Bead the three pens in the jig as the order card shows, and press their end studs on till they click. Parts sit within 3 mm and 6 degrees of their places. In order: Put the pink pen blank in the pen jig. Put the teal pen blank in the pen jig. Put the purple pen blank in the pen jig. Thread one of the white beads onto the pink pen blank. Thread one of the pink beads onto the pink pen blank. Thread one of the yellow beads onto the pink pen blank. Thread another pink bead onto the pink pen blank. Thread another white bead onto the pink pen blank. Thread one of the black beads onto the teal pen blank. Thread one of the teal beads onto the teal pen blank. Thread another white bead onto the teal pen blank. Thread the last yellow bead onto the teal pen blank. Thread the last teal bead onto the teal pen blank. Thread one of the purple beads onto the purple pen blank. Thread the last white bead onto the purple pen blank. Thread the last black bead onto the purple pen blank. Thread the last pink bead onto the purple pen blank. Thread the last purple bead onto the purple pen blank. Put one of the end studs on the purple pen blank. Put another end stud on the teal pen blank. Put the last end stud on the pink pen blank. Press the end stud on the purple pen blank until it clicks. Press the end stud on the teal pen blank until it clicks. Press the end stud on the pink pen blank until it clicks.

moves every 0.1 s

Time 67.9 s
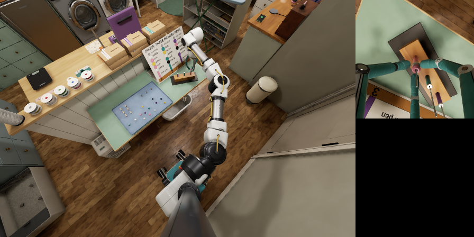C570 R528710441500600500427500431020t500485699i514509700m486509700e558648353

R500489498t500486500i511506500m489506500
R499479497i508504500
R499463497
R498452495
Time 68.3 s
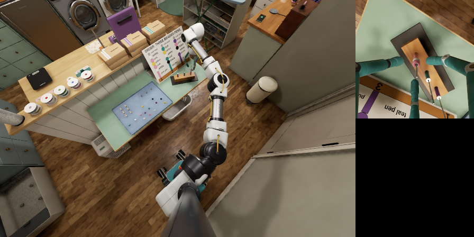C570 R528702441500600500427500431045t500471699i525515700m475514700e556645353

R492448488e488477499
R484454479e500482497
R474470467e517492495
R467487457
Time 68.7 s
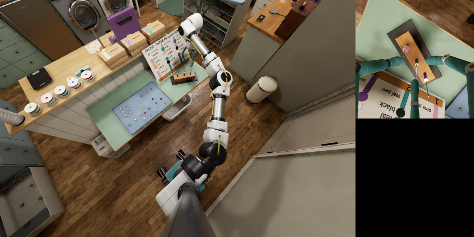C570 R521688434500600501427501431045t500471699i525515700m475514700e558639352

R463502451
R461510451
R462518452
R463523454
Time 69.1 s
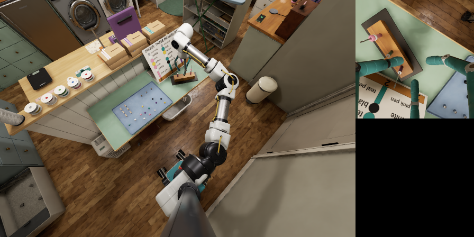C570 R507692417501600501427501431045t500471699i525515700m475514700e568643351

R465528456e509511498
R466530457e507509498
R466530457
R466530457
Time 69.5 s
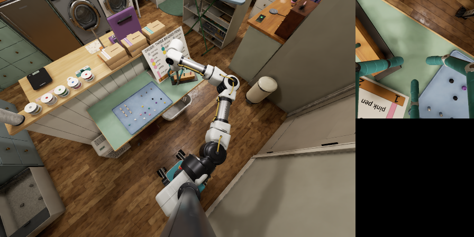C570 R495703401501600501427501431045t500471699i525515700m475514700e570646350

R466531458
R466531458
R466531458
R466530458e488509504
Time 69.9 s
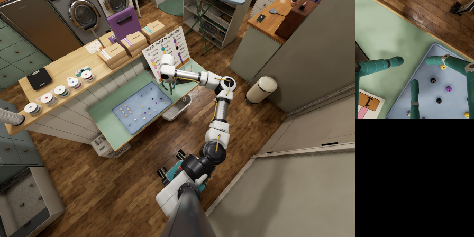C570 R484714388500600501427501431045t500471699i525515700m475514700e568651351

R467529459e487508504
R470526462
R477521470
R484514479
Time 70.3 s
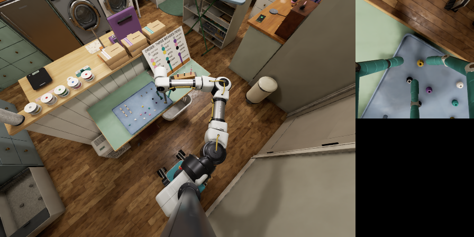C570 R473724373501600500427501431045t500471699i525515700m475514700e563653353

R491508488
R496502494
hold
hold
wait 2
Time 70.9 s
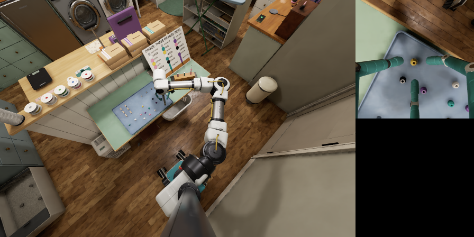C570 R471726371500600500427500431045t500471699i525515700m475514700e562654353

hold
R500499500
hold
R500499500
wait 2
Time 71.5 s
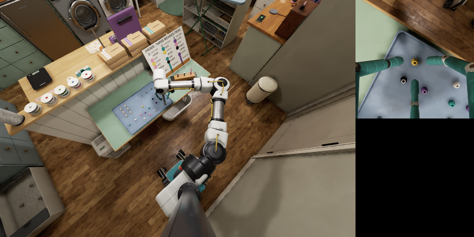C570 R471726372500600500427500431045t500471699i525515700m475514700e562654353

R500505499t500505500i495497500m505497500
R501512499t500511500i490494500m510494500
R501517498t500503500i495497499m505497499
R501517498t500506499i492495498m508495498
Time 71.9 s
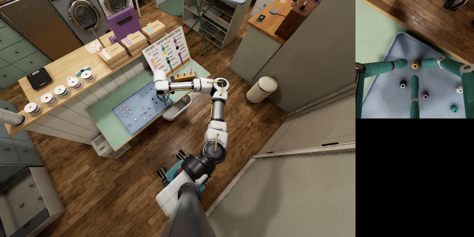C570 R472730372500600500427500431028t500479699i518510700m483510700e562656353

R500513498t500503500i498498500m502499500
R500508499t500504499i496498499m504498499
R499503499t500505499i495497499m505497499
Rt500501500i499500500m501500500
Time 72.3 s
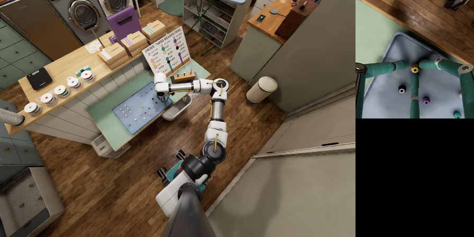C570 R472734372500600500427500431017t500484698i512507698m488507698e562657353

R500499499t500504499i496498499m504498499
Rt500498501i503502501m496502501
hold
hold
